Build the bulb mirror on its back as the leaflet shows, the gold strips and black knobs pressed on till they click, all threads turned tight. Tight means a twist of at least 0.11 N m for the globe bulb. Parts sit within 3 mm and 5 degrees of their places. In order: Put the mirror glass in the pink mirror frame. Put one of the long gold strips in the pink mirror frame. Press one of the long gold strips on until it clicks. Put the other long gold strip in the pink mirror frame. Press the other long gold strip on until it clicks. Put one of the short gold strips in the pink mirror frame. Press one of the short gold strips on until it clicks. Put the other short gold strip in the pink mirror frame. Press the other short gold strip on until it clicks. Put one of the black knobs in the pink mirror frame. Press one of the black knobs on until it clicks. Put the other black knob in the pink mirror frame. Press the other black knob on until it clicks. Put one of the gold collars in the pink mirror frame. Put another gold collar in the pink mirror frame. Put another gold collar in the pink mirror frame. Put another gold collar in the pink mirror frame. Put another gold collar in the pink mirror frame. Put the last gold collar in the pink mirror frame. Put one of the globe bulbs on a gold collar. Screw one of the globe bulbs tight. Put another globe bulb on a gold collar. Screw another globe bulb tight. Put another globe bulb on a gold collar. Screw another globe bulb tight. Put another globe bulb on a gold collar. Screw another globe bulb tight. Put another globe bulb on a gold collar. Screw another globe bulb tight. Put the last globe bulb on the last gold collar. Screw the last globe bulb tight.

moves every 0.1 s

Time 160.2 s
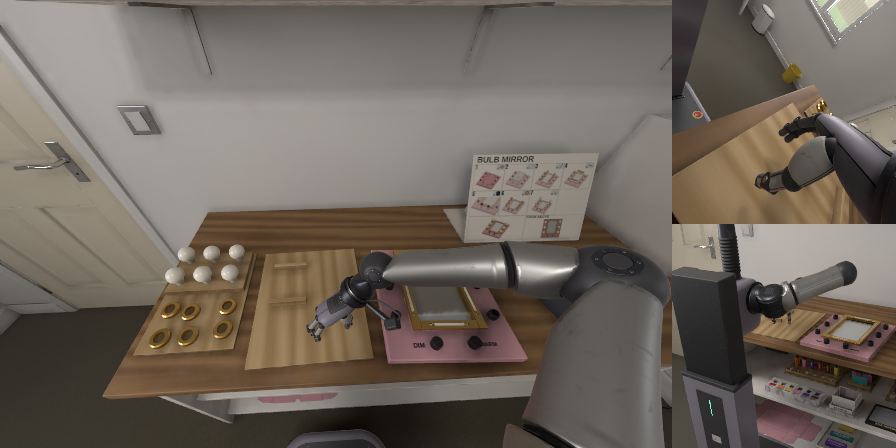C542 R495631304501600500404500471058t513504604i520575606m505575605r492534555e583558289 E497543

R423504506501499501500
R423504506501499501500e431501534
R423504506501499501500
R423504506500499501500
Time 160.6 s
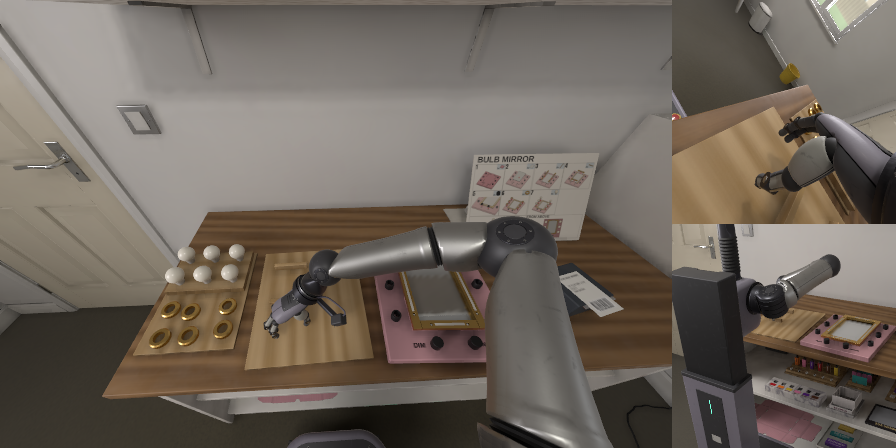C542 R470632306500600500405500469058t513504604i520575606m505575605r492534555e560557301 E497543

R423504506500499501500
R424504506500499500500
R424504506501499500500
R427503506501499500500
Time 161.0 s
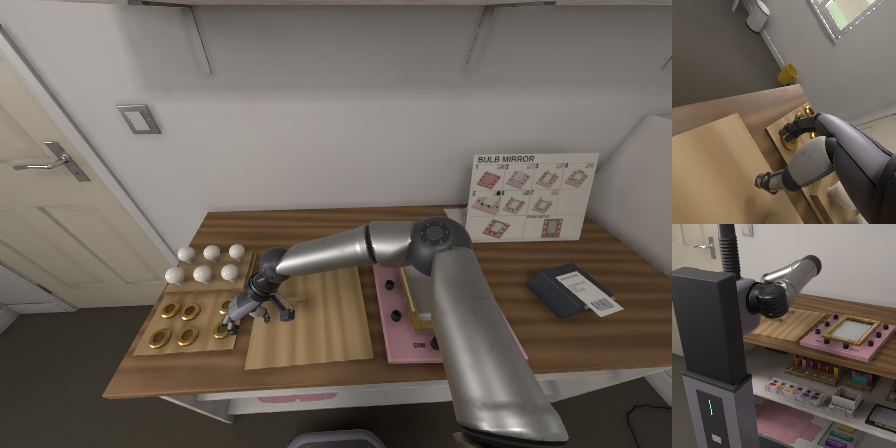C542 R446633308501600500405501468058t513504604i520575606m505575605r492534555e537561306 E497543

R434503506501499501500
R446505504
R462507503
R477508502e479518496
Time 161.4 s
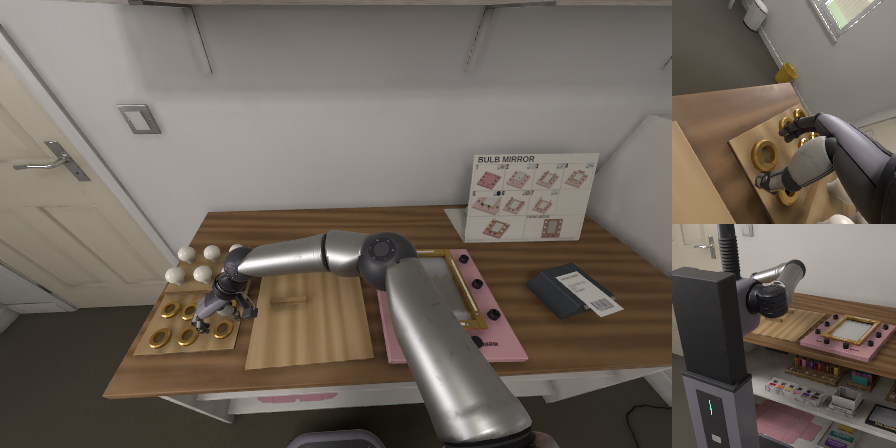C542 R429635310500600500406500467058t513504604i520575606m505575605r492534555e520567304 E497543

R489508501e489512498
R496506500e496510500
Re499503500
hold
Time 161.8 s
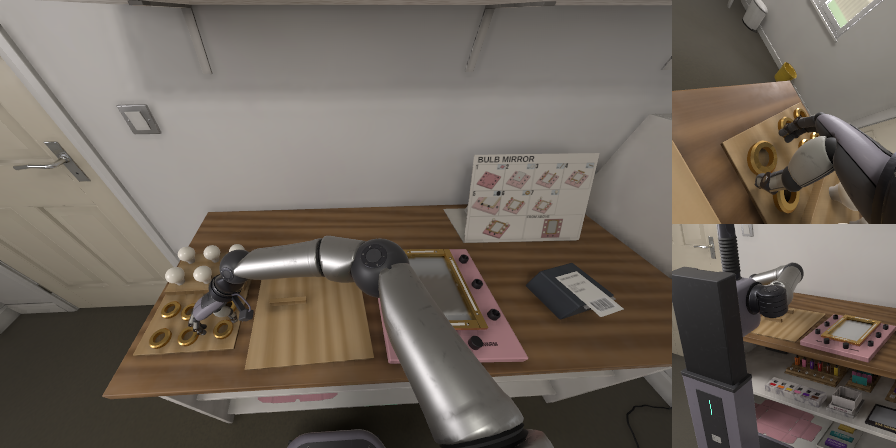C542 R427637310500600500405500467058t513504604i520575606m505575605r492534555e517570303 E497543

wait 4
R501500499
R502500499
hold
hold
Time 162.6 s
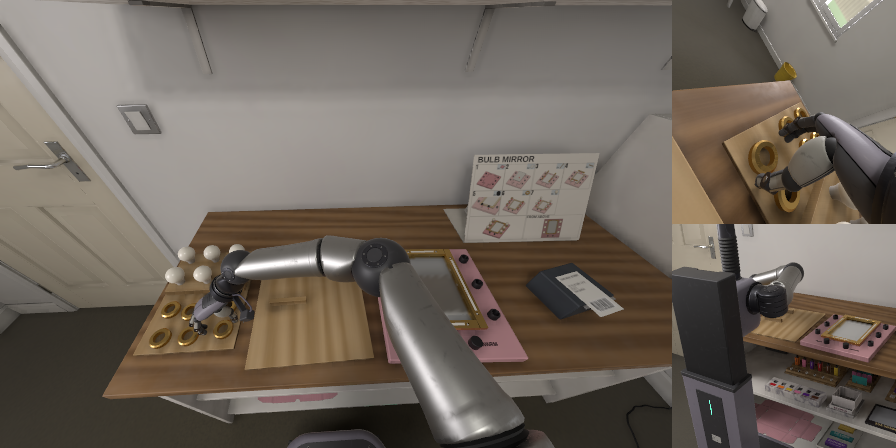C542 R428637310500600500405500467058t513504604i520575606m505575605r492534555e517570303 E497543

hold
hold
R500505499500499500500
R500511499
R500515499
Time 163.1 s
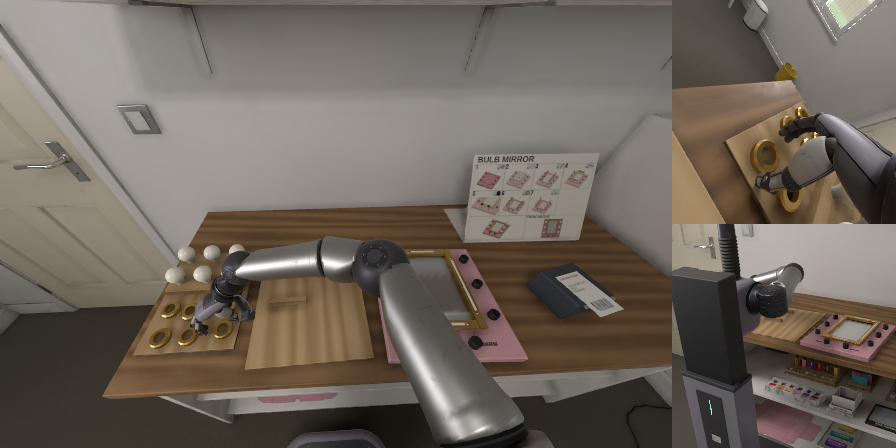C542 R428639310500600500406500467058t513504604i520575606m505575605r492534555e517571303 E497543

R499514499499499500500t500504500i500498500m500496500
R499509499t500505500i500492500m500495500
R500505499t500505500m500495500
R500502499t500505500i500497500m500495500
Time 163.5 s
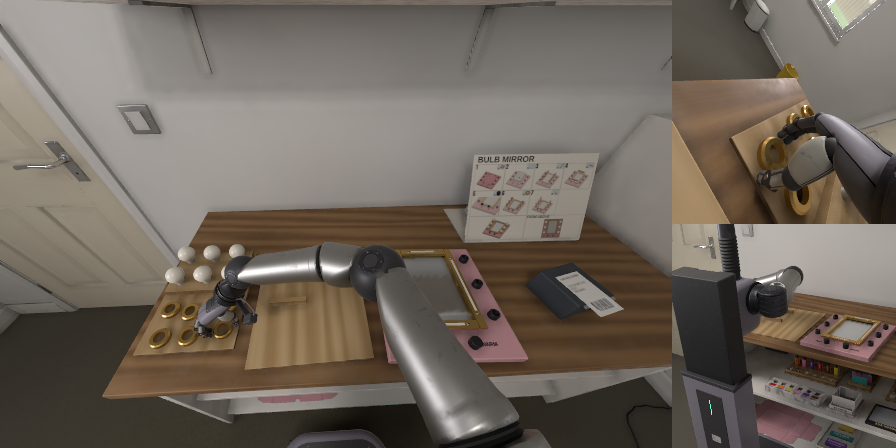C542 R428643310500600499406500466049t513508604i520568606m505570605r492534555e516574303 E497543

Rt500504500i500498500m500496500
Rt500512499i500494499m500494499
Rt502529493i499484497m499486496r500500498
R500496499t503534490i499481496m499483495
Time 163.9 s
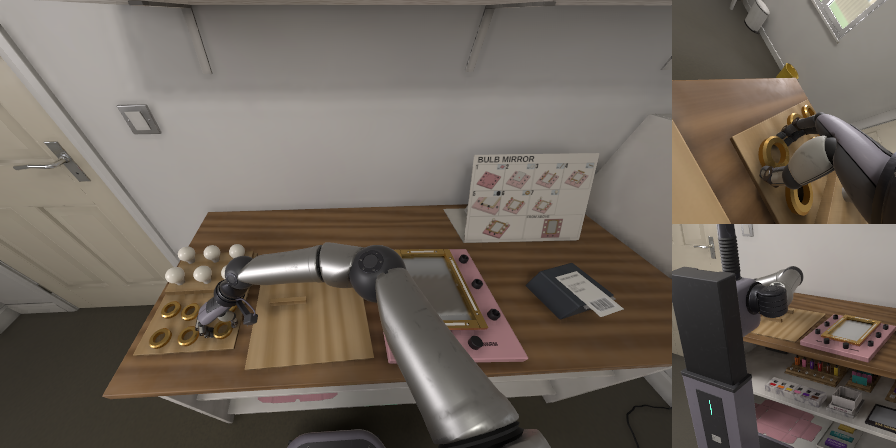C542 R428643310500600499406500466039t513514604i520565605m505566605r492534555e516574303 E497543

R500492499t502524494i499487498m500488497r500500497
R500486499t501516497i499490498m500491498
R500484499t501509498i499494499m500495499r500500498
R500485500t500507499i499495499m500496499r500500498
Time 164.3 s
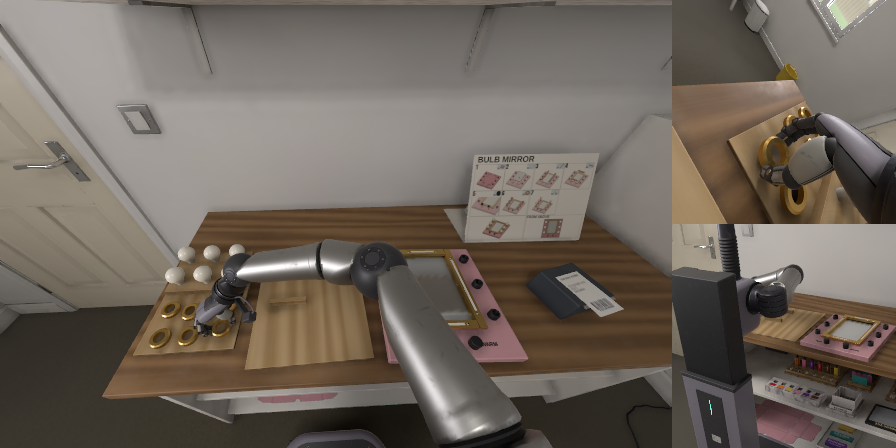C542 R428640310500600499406500466039t513513604i520564605m505565605r492534552e517572303 E497543

R500488500t500505500i499497500m500497500r500500498
Rt500504500i500498500m500498500r500501498
Rm500499500
Rt501503500i500498500r500501501
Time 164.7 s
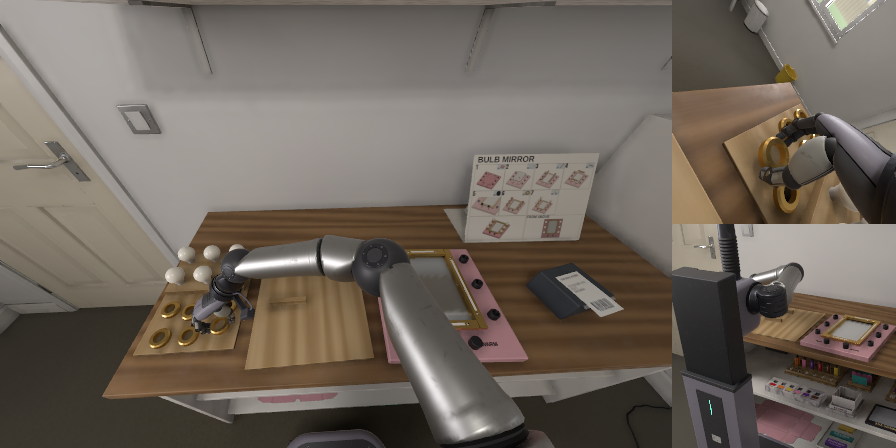C542 R428637310500600499406500466041t512512605i520565605m505566605r492535549e517570303 E497543

Rr500500502
hold
Rt500503500r500499502
R503493500501501500500t500502500i500499500r500499502
R510483502501502500500
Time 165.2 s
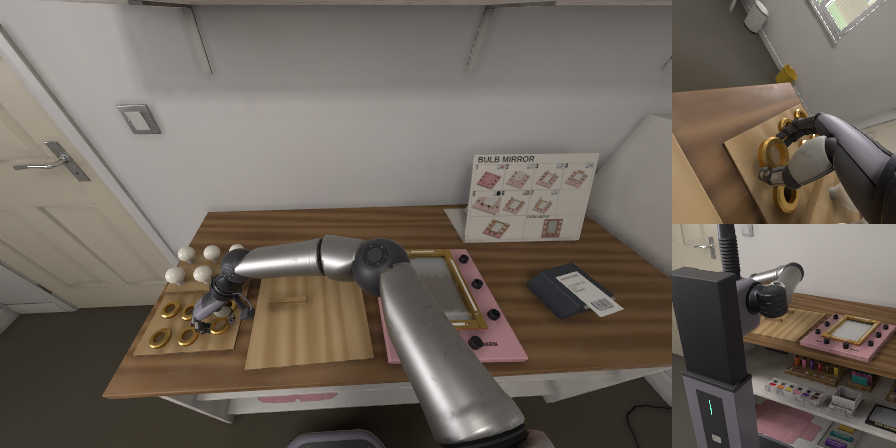C542 R428636310500600499406500466041t513511605i520565606m505566605r492534552e517570303 E497543

R524478507500505500500
R542480512500510500500m500499500r500500501
R558486517500513499500
R567491519500515499500e562476502
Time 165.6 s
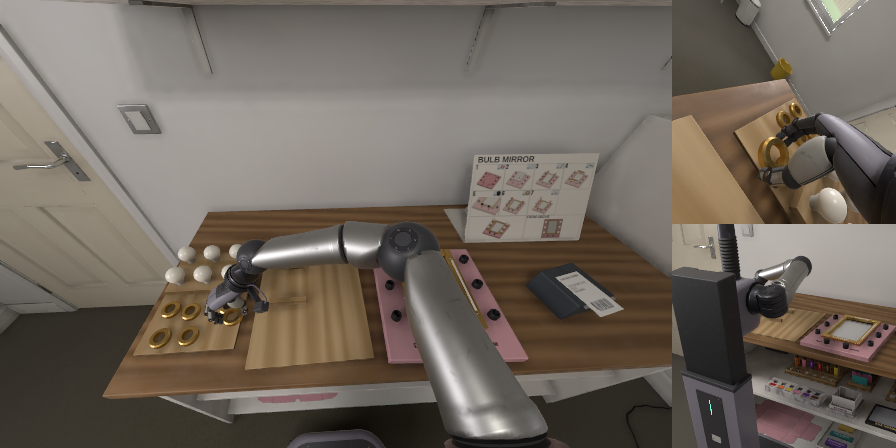C542 R439630314500600500403500475042t513511605i520565606m505566605r492534553e529561305 E497543

R570494520500516500500
R571495520500516500500
R571495520500516500500
R571495520499516499500
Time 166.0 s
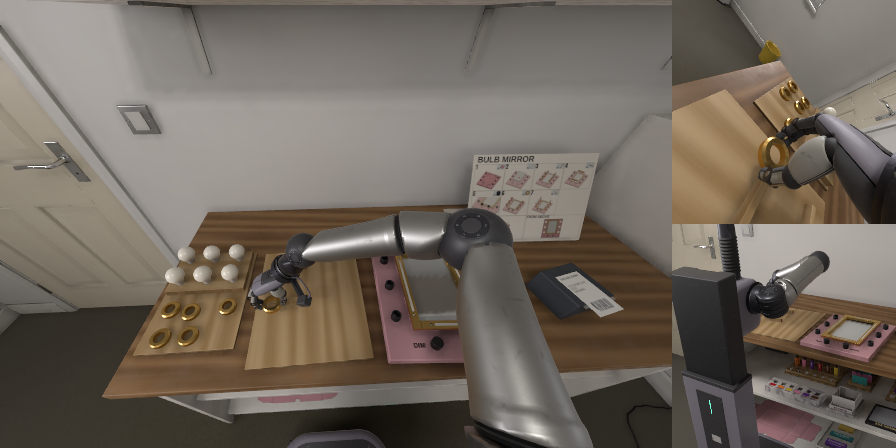C542 R462629320500600500400500493042t513511605i520565606m505566605r492534554e550555303 E497543

R570495520499517499500
R570495520500517499500
R570495520500517499500e555496474
R571495520500516499500e553501472
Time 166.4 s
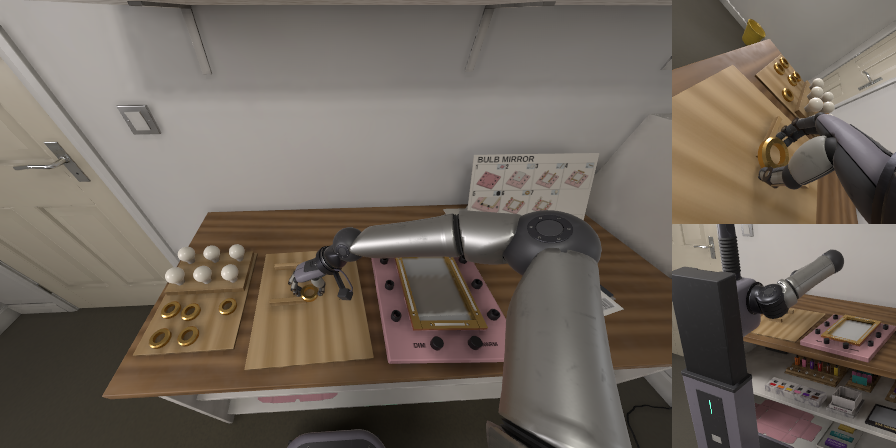C542 R485627327500600500401500512042t513511605i520565606m505566605r492534554e568551296 E497543

R571496521500516500500
R571497521500516500500
R570497520500516499500
R570497520500516499500
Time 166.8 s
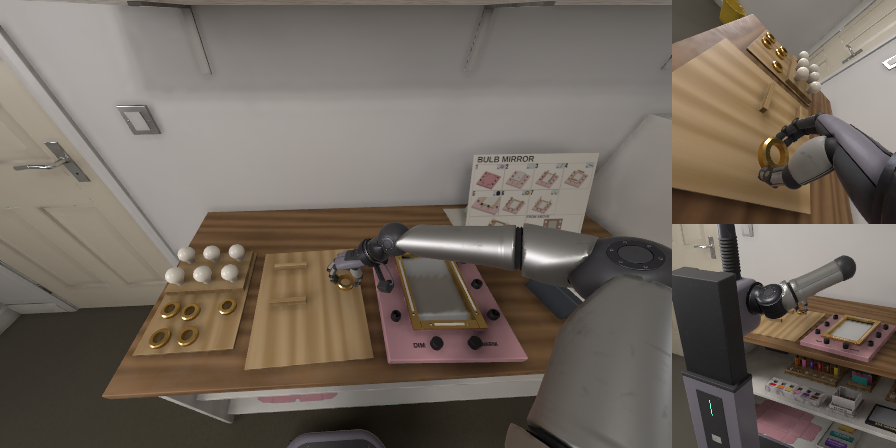C542 R509626334500600500404500530042t513511605i520565606m505566605r492534554e584553286 E497543

R570497520500516499500
R570498521500516499500
R570498521500517499500e527515471
R570498521500517500500
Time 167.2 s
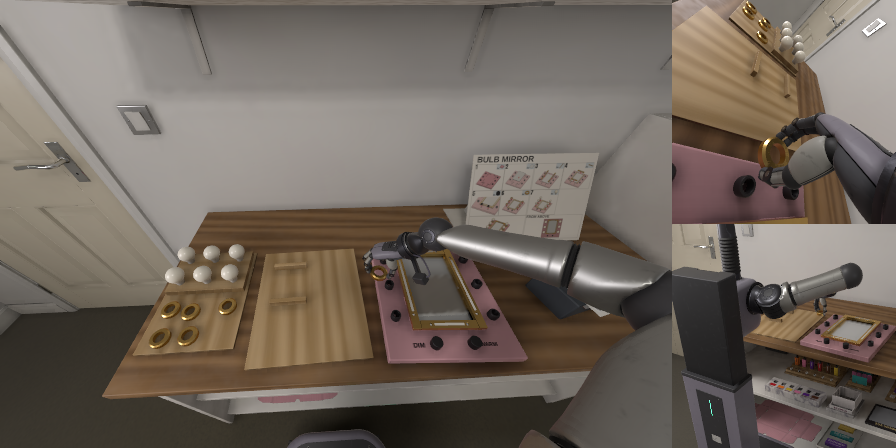C542 R532626341501600500412501547042t513511605i520565606m505566605r492534554e594556276 E497543

R570498521500517500500
R571499520500516499500
R570499520500516499500
R570499521500516499500
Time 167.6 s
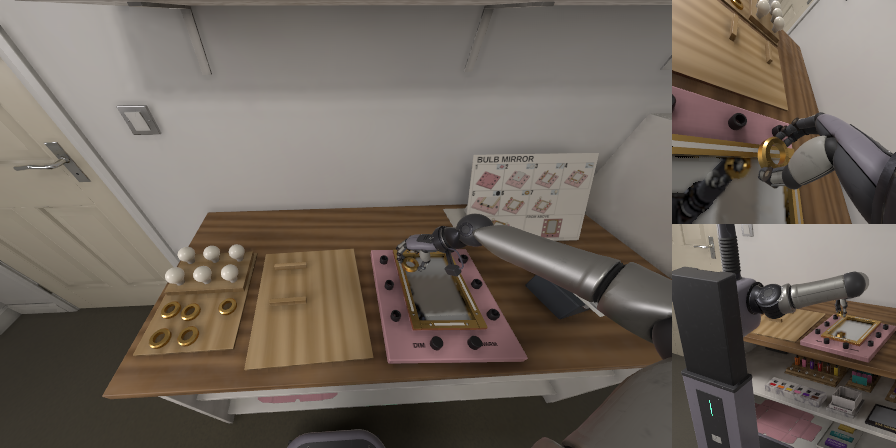C542 R555625348500600500422501562042t513511605i520565606m505566605r492534554e599561269 E497543

R570499521500517499500
R571500521500517499500
R571499521500517499500
R570499521500516499500
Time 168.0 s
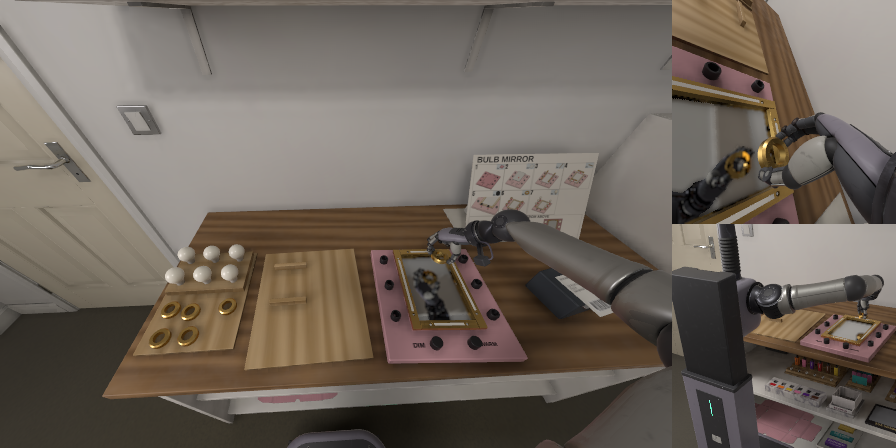C542 R578626355501600499435501576042t513511605i520565606m505566605r492534554e600563268 E497543

R565502519500515500500
R556508516500513500500
R541513512500510499500
R523517507
